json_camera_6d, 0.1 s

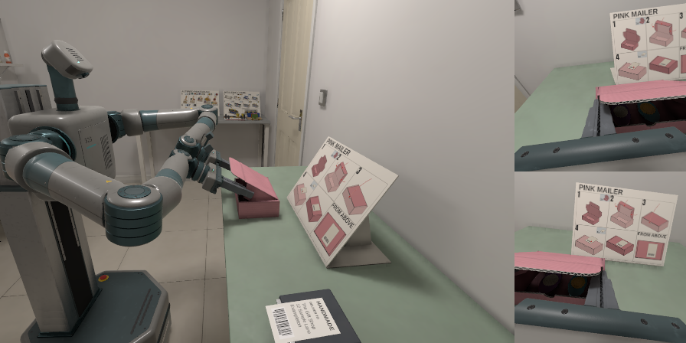R -27 77 905, 87 40 29, 13 38 -92, 2. L -57 6 1091, 87 40 29, 17 32 -93, 2. Base. Camera 1303, 3 -94 -35
{"right": {"position": [-0.027, 0.077, 0.905], "rotation": [0.481, -0.831, -0.279, 0.128, 0.381, -0.916], "gripper": 0.002}, "left": {"position": [-0.057, 0.006, 1.091], "rotation": [0.468, -0.858, -0.212, 0.166, 0.321, -0.932], "gripper": 0.002}, "base": [0.000, 0.000, 0.000]}

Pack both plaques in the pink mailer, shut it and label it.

{"right": {"position": [-0.027, 0.077, 0.905], "rotation": [0.481, -0.831, -0.279, 0.129, 0.382, -0.915], "gripper": 0.003}, "left": {"position": [-0.056, 0.006, 1.091], "rotation": [0.472, -0.856, -0.211, 0.167, 0.322, -0.932], "gripper": 0.003}, "base": [0.000, 0.000, 0.000]}
